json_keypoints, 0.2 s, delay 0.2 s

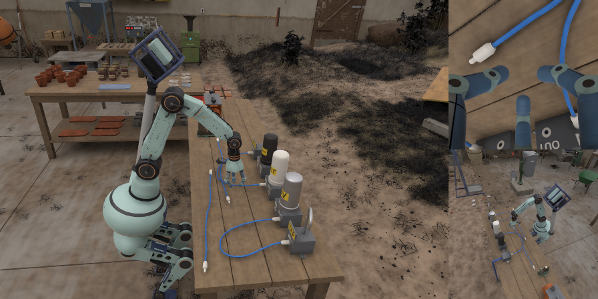R 407 -51 77, 7 -4 -100, 86 51 4, 37, tips 0 -27 147, 23 13 147, -23 13 147. Base. Camera 155 -1310 1015, 13 86 -50, 99 -12 4
{"arm": {"points": [399.2, -46.5, 196.2, 382.8, -65.6, 75.5, 431.9, -36.5, 77.7], "thumb": [0.0, -26.6, 146.7], "index": [22.8, 13.1, 146.5], "middle": [-23.1, 13.4, 146.8]}, "base": [0.0, 0.0, 0.000]}

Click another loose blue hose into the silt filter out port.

{"arm": {"points": [360.7, -55.5, 180.3, 339.7, -67.1, 59.3, 395.8, -56.5, 62.0], "thumb": [0.0, -26.7, 146.7], "index": [23.3, 13.5, 146.8], "middle": [-22.9, 13.4, 146.9]}, "base": [-0.1, 0.0, 0.000]}
